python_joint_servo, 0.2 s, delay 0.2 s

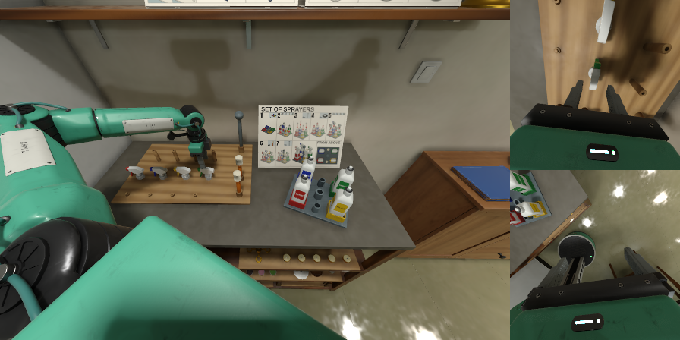R joints -9 130 25 112 131 -87 32, 452 -366 1293, 0 0 -100, 0 -100 0, 110. L joints 110 79 -122 106 -91 76 -35, 494 502 978, 0 1 -100, 88 48 0, 46. Torso joints 695. Base. Head 29 46. Camera 124 40 1488, 61 34 -72, 49 -87 0
right.servo_j([-0.153, 2.263, 0.440, 1.948, 2.286, -1.511, 0.567])
right.gripper.move(0.110)
left.servo_j([1.911, 1.383, -2.137, 1.855, -1.581, 1.334, -0.617])
left.gripper.move(0.046)
torso.move(0.695)
base.move(0.000, 0.000, 0.000)
head.move(0.508, 0.799)

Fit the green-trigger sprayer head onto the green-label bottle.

left.servo_j([1.814, 1.350, -2.160, 1.826, -1.615, 1.220, -0.604])
